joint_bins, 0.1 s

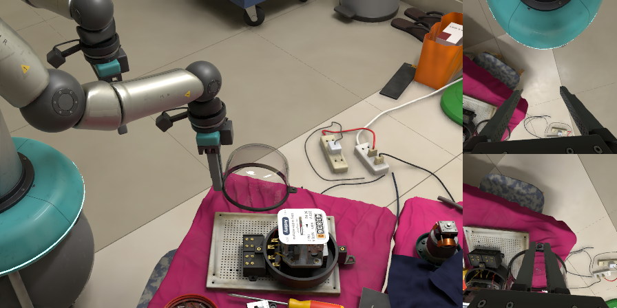R joints 24 15 -28 60 17 -76 47, 417 -206 67, 4 -10 -99, 50 86 -7, 16. L joints 30 11 -70 98 32 -98 71, 275 -40 168, 0 0 -100, 0 100 0, 80. Torso joints 24. Camera 122 -920 853, 30 67 -68, 90 -43 -2

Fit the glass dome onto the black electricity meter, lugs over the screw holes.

126 131 129 136 129 124 127 0 128 128 128 128 128 128 128 255 128
